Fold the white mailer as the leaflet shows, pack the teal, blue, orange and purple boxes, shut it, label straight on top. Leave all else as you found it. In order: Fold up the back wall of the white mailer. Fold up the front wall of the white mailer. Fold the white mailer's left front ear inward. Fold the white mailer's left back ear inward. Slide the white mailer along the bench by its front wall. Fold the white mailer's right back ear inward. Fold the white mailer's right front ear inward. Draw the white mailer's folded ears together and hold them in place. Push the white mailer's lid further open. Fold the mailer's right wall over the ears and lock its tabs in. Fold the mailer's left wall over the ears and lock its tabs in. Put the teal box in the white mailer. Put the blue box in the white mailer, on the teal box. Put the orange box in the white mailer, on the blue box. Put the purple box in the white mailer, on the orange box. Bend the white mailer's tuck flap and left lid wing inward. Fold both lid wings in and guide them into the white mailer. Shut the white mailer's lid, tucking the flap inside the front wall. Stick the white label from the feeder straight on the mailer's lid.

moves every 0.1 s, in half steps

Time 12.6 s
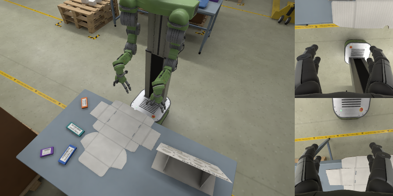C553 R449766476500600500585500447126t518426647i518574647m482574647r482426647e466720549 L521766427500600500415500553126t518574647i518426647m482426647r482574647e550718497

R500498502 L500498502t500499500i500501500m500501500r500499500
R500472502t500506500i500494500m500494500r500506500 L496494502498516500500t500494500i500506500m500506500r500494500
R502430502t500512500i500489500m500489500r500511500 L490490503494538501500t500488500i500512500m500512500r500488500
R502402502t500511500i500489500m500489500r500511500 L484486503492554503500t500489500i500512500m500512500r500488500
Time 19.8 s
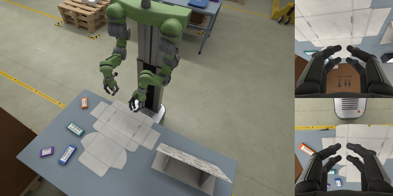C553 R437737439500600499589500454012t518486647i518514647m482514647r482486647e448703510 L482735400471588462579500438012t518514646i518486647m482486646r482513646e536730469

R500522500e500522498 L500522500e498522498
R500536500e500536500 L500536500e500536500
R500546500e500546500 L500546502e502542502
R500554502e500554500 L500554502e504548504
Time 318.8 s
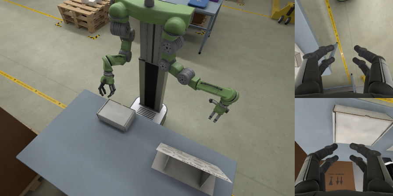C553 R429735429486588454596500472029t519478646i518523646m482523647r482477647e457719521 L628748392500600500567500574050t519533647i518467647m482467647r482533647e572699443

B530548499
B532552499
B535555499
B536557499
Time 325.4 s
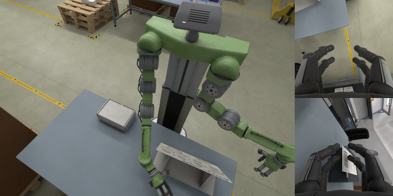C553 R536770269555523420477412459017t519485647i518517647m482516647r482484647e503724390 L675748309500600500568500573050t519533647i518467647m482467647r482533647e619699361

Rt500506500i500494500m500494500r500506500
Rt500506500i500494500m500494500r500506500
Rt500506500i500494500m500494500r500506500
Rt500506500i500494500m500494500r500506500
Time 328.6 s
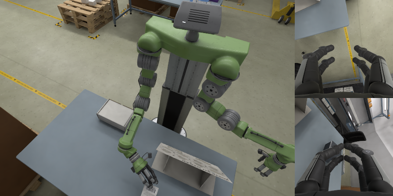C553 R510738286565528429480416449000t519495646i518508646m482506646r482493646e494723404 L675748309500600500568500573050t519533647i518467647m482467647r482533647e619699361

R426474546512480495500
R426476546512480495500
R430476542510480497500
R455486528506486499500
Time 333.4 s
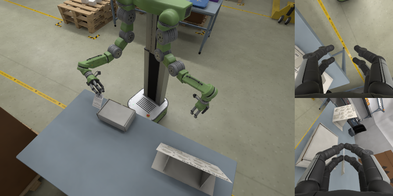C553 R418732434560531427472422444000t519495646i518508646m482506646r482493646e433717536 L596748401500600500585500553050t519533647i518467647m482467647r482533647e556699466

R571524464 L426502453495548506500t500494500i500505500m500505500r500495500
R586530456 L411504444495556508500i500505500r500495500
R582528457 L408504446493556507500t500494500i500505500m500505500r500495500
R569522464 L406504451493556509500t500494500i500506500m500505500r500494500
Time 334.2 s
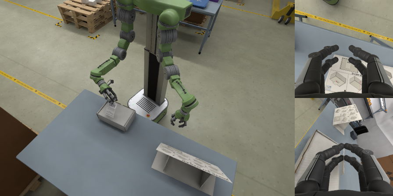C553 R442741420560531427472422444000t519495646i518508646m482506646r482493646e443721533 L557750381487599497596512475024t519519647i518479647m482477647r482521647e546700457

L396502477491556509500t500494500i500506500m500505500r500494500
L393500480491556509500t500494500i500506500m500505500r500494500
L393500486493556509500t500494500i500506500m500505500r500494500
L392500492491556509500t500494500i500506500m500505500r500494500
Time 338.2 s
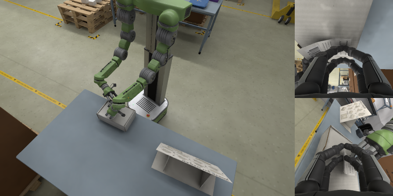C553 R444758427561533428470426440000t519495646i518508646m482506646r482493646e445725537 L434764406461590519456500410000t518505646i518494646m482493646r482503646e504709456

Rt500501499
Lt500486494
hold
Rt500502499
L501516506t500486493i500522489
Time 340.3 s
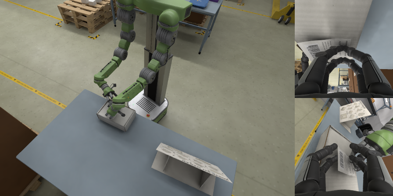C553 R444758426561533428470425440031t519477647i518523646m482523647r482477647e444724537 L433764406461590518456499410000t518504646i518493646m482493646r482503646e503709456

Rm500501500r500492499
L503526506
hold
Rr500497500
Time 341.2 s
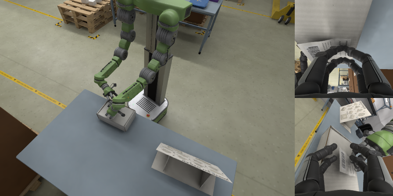C553 R445758427561533428470426440032t519476646i518524646m482524647r482473646e445725538 L433764406461590518456499410000t518504646i518494646m482493646r482503646e503709456

R505500512r500503500
R507502513
R507500513
R507500517
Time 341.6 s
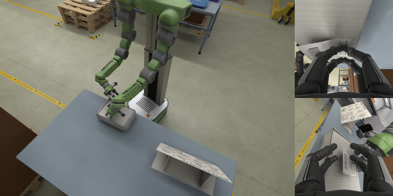C553 R446758430561534428470426440032t519476646i518524646m482524647r482475646e447726541 L433764406461590518456499410000t518504646i518494646m482493646r482503646e503709456

R509498517r500501500 L505528507
R510498519
R510498521
R510500519
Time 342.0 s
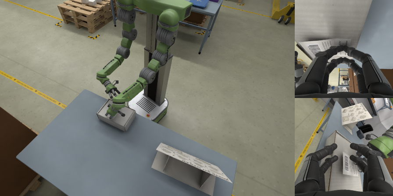C553 R448757435561534428470426440032t519476646i518524646m482524647r482476646e449727545 L433764406461590518456499410000t518504646i518494646m482493646r482503646e503709456

R507500511
R502500502
hold
hold
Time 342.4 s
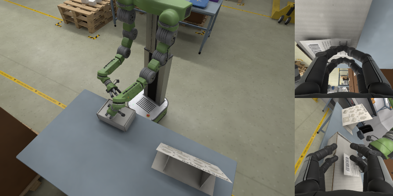C553 R449757436561533428470426440032t519476646i518524646m482524647r482476646e450727547 L433764406461590518456499410000t518504646i518494646m482493646r482503646e503709456

hold
hold
R498504498
hold
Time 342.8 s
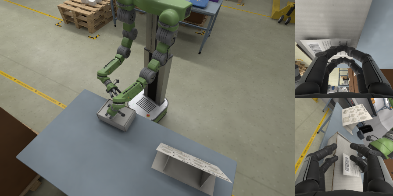C553 R449757436561533428470426440032t519476646i518524646m482524647r482476646e450727547 L433764406461590518456499410000t518504646i518494646m482493646r482503646e503709456

hold
R500502500
R503500512506500497500
R502498522513500493500 L505526507i500522490
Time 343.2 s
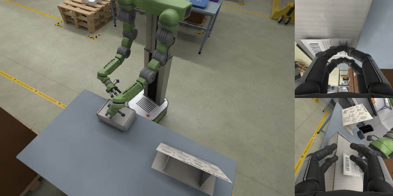C553 R449757438561534429470427439032t519476646i518524646m482524647r482476646e450727547 L433764406461590518456499410000t518504646i518494646m482493646r482503646e503709456

R494500522521500490500 L505522507t500492496i500515493m500513494r500488493
R484504517527500486500 L505514507t500502499i500502498m500502498r500501498
R477502514531500485500 L505504507502500498500t500509500i500493500m500494500r500510500
R470498517533498485500 L505494507501500494500t500509501i500492501m500493501r500510501
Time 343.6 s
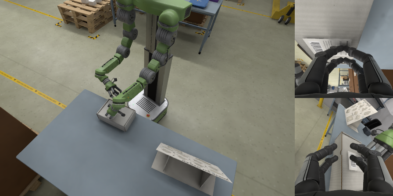C553 R447758442565541436463443427032t519476646i518524646m482524647r482476646e449725546 L434764406461590519456500410000t518506645i518493645m482492645r482506645e503709456

R460488523533498485500 L505490509495500488500t500509501
R449478528531500485500 L505492512490500479500t500505501m500497501
R443474531531500485500 L506498519487500471500t500501500
R441472531531500485500 L504500518485500469500
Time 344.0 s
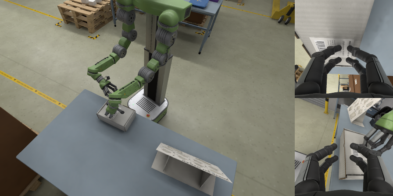C553 R438755446569547445458464417032t519476646i518524646m482524647r482476646e441720541 L435763407472595514456501410012t518515646i518487647m482486646r482514647e501708459

R445474527529498487500 L505504516485500467500
R454480522527498488500 L505506514487500469500
R471486513517500491500 L505508510490500477500
R487492507508500497500 L505512509491500485500
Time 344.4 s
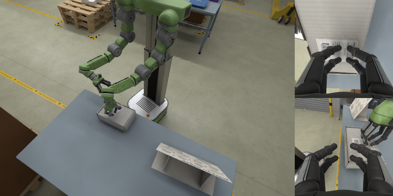C553 R427751452574549455456486411032t519476646i518524646m482524647r482476646e433713536 L436764410495600504456501410012t518514646i518486647m482486646r482514647e495706461

L505516509497500492500
L505518507
L506522505
L505524507t500500501
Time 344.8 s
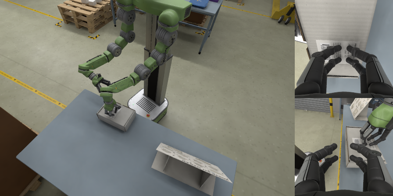C553 R426750453575550456456488411032t519476646i518524646m482524647r482476646e433713535 L436766411500600500456500410012t518514646i518486647m482486646r482514646e494706462

L505522507
L507516509t500499500i500504499m500504499r500497499
L511504515t500495498i500510496m500509496r500491497
L514494523t500492497i500513495m500513495r500488495
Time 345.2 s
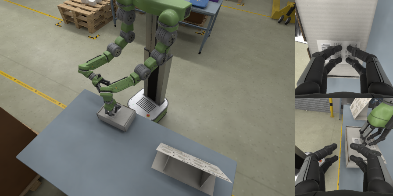C553 R426750452575550456456488411032t519476646i518524646m482524647r482476646e432713535 L436766411500600500456500410011t518514646i518488646m482488646r482513646e495706463

L519490536t500501501i500496501m500496501r500503501
L522490544i500492503
L524498544
L519502538
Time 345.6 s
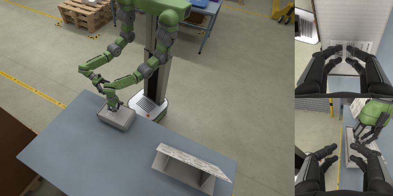C553 R426750452575550456456488411032t519476646i518524646m482524647r482476646e433713535 L440765419500600501456501410009t518513646i518488646m482488646r482512646e500710469

L512510523
L507518511
L504518504
L503520506
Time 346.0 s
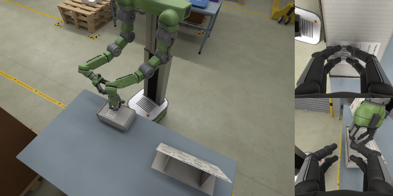C553 R426750452575550456456488411032t519476646i518524646m482524647r482476646e433713535 L442766423500600501456501410011t518513646i518486646m482486646r482513646e502711471

L503524506r500501501
L505528507
hold
Lt500502502
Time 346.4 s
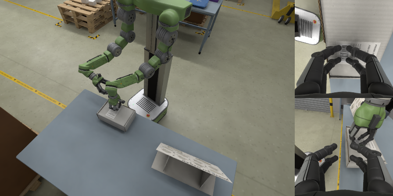C553 R426750453575550456456488411032t519476646i518524646m482524647r482476646e432713535 L442766423499600500456499410011t518513646i518486646m482486646r482513646e502711471

Lr500501502
L505528507t500503502
Li500500501m500501501r500502502
Lt500504502r500503502
hold
Lt500504503r500503502
Lt500504503r500503502
R500498500 Lt500505502
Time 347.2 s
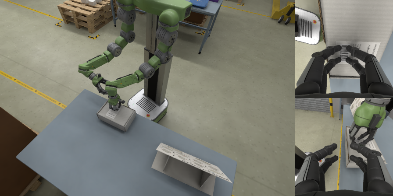C553 R426750453575550456456488411032t519476646i518524646m482524647r482476646e432713535 L442766423499600500456499410010t518512646i518486647m482486647r482513646e502711471

Lt500505502r500504502
L505530507504500498500t500506502
Lr500504502
hold
Rt500494500i500506500m500506500r500494500 L503526506t500506503
Rt500488500i500512500m500512500r500488500 L503516506i500499500r500505502
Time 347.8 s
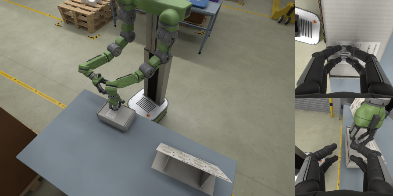C553 R426750453575550456456488411032t519476646i518524646m482524647r482476646e432713535 L442766423499600500456499410010t518513646i518487647m482486647r482513646e502711471

Rt500487500i500514500m500514500r500487500 L508504505t500507503
R500500500m500510500 L512490501504500500500
L525470494504500504500m500500499
L537448487503496508500t500500499r500499500
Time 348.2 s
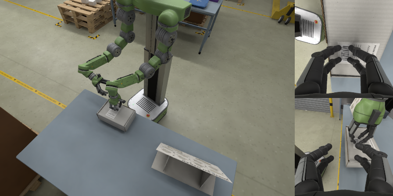C553 R425750452575550456456488411059t519462646i518538646m482537647r482463646e433713535 L444763422499600502456501410018t518519649i518486647m482487647r482518648e504711472

L554444477503490508500t500500498i500496500m500495500r500501499
L567452466501482506500t500505498i500490500m500489500r500507498
L576464455498474504500t500511499i500485500m500485500r500513499
L581478447496468500500t500515499i500483500m500482500r500517499
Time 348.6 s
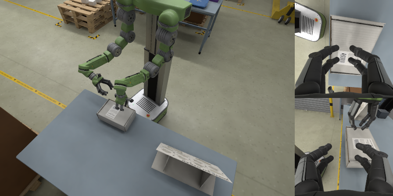C553 R426750453575550456456488411060t519462646i518538646m482538647r482463646e433713535 L458753415493600501468499405030t518524647i518478647m482478647r482522647e511708472

L585486443494464497500t500514500i500484500m500484500r500516500
L585486443494464499500r500510500
L585486445494464499500t500505500
L585486445492464499500
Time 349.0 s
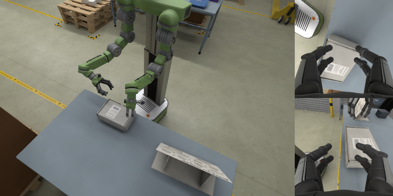C553 R426750452575550456456488411060t519462646i518538646m482538647r482463646e433713535 L476750402493600495495495400059t518537647i518463647m482463647r482537647e518708470

L566490458494472497500
L532494481496486498500
hold
hold
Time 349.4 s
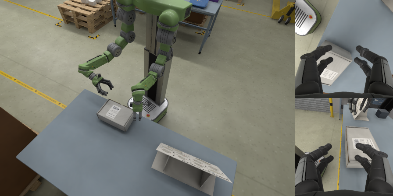C553 R426750452575550456456488411060t519462646i518538646m482538647r482463646e433713535 L485749396495600492508492401060t518538647i518462647m482462647r482537647e520708469

L500498504500500500500
hold
hold
hold
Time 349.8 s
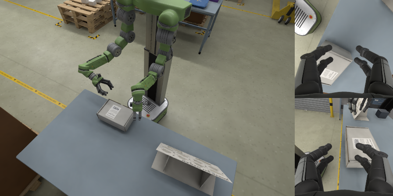C553 R426750453575550456456488411060t519462646i518538646m482538647r482463646e433713535 L485749396495600492508492401060t518538647i518462647m482462647r482537647e520708469

L500500502
R502498504 L500500502
L502500502
hold
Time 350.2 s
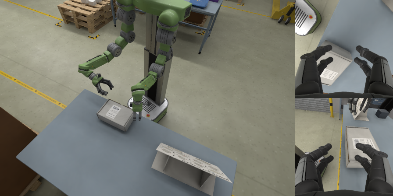C553 R426750453575550456456488411060t519462646i518538646m482538647r482463646e433713536 L485749396495600492508492401060t518538647i518462647m482462647r482537647e520708469

hold
hold
hold
hold
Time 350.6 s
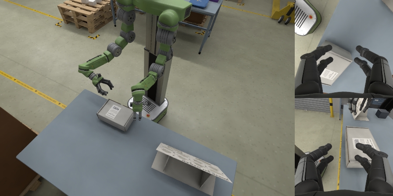C553 R426750453575550456456488411060t519462646i518538646m482538647r482463646e433713536 L485749396495600492508492401060t518538647i518462647m482462647r482537647e520708469

hold
hold
hold
hold
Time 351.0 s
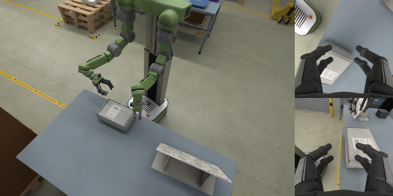C553 R426750453575550456456488411060t519462646i518538646m482538647r482463646e433713536 L485749396495600492508492401060t518538647i518462647m482462647r482537647e520708469

done
